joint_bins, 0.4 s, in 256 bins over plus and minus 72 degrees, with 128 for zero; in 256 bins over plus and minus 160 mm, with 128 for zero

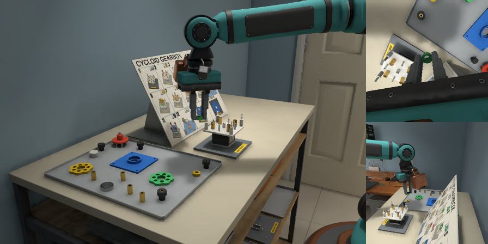R joints -43 2 95 0 83 75, 514 420 135, 0 1 -100, 54 84 1, 20. Base. Camera -6 1088 399, 62 -72 -32, -76 -65 0

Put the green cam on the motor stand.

136 120 136 128 127 167 0 128 128 128
